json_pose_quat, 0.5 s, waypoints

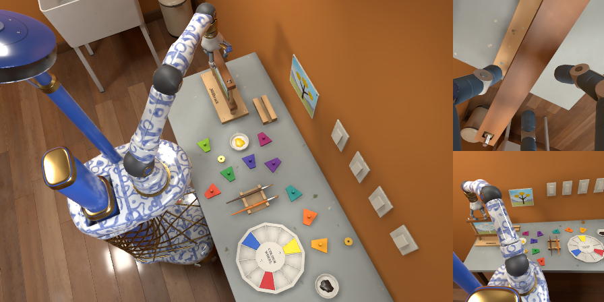R 493 351 1089, 4 1 -100, -100 4 -4, 65, tips 0 -41 147, 35 20 146, -35 20 146. Base. Camera 258 -636 2285, 9 42 -90, 93 -36 -8
{"arm": {"position": [0.493, 0.351, 1.089], "rotation": [0.018, -0.693, 0.720, -0.011], "gripper": 0.065, "thumb": [0.000, -0.041, 0.147], "index": [0.035, 0.020, 0.146], "middle": [-0.035, 0.020, 0.146]}, "base": [0.000, 0.000, 0.000]}

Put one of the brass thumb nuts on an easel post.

{"arm": {"position": [0.496, 0.345, 1.129], "rotation": [0.127, -0.487, 0.864, 0.022], "gripper": 0.054, "thumb": [0.000, -0.037, 0.147], "index": [0.032, 0.018, 0.147], "middle": [-0.032, 0.018, 0.147]}}
